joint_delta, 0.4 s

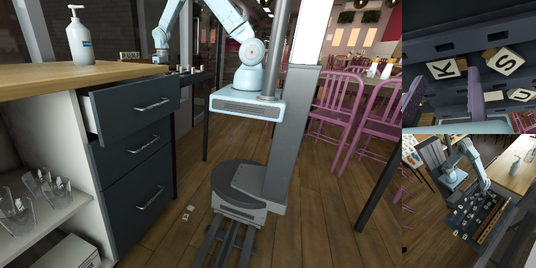R joints -11 37 -11 107 0 43 157, 555 21 840, 0 0 -100, 9 -100 0, 58. Torso joints 453. Base. Camera -127 988 982, 37 -83 -42, -91 -42 3

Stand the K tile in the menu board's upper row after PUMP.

R494510493503515486493500 B500500500
